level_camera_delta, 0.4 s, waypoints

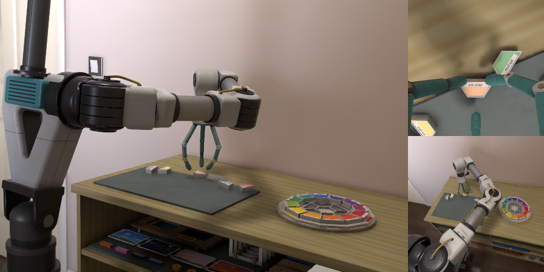R 11 445 1737, 0 100 0, 3 0 -100, 48, tips 0 -22 200, 20 11 199, -41 23 199. Base. Camera 494, 1 19 98, 100 -4 0

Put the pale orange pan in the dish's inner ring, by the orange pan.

R501520501500501500499i501501500m500500500 B500500500
